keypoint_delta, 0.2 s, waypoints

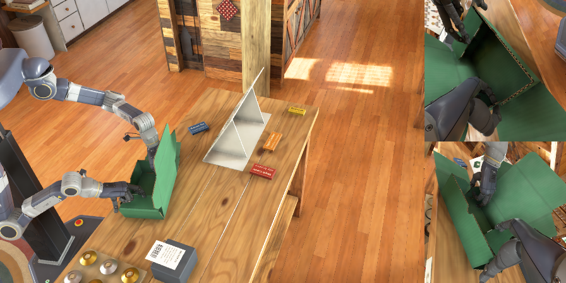R -417 1099 923, 29 95 -6, 88 -25 41, 96, tips 15 -12 123, 24 106 124, 6 109 125, -10 40 66, -21 39 60. L -305 1133 1130, 29 90 33, -3 -34 94, 27, tips 18 -37 108, 19 -52 106, 5 -105 127, -12 -104 121, -25 -90 107. Base. Camera 1169, -6 66 75, 100 9 0

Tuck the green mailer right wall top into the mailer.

R502507489515495505480505510t500513501i500489501m500486500r500500500l501500499 L501511500496503493495495522t503478481i505521485m503495500r500501500l500500500 B500500500
